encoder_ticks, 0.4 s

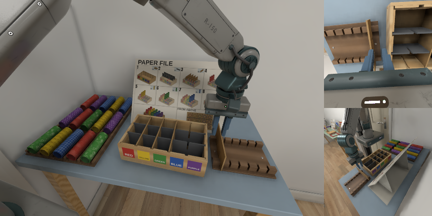R joints 24 46 -26 87 23 54 -64, 492 -385 109, -1 0 -100, -11 99 1, 18. Torso joints 510. Camera 95 -320 427, 80 26 -54, 30 -95 -1
2326,2569,1747,3034,2310,2659,1318,18,510

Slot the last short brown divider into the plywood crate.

2346,2592,1747,2994,2319,2671,1301,18,511
